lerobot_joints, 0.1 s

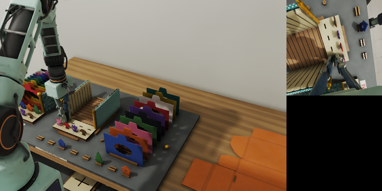R joints -17 52 14 99 -21 31 135, 476 240 856, 0 1 -100, -100 1 0, 13. Torso joints 446. Base. Camera -228 -503 1620, 73 38 -56, 46 -89 0
{"j1.pos": -17.2, "j2.pos": 51.8, "j3.pos": 14.4, "j4.pos": 99.1, "j5.pos": -21.4, "j6.pos": 31.5, "j7.pos": 135.3, "grip.pos": 9, "t1.pos": 446.0, "forward.pos": 0.0, "left.pos": 0.0, "turn_left.pos": 0.0}

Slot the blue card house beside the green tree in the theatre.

{"j1.pos": -17.2, "j2.pos": 51.8, "j3.pos": 14.4, "j4.pos": 99.2, "j5.pos": -21.4, "j6.pos": 31.5, "j7.pos": 135.3, "grip.pos": 9, "t1.pos": 445.9, "forward.pos": 0.0, "left.pos": 0.0, "turn_left.pos": 0.0}
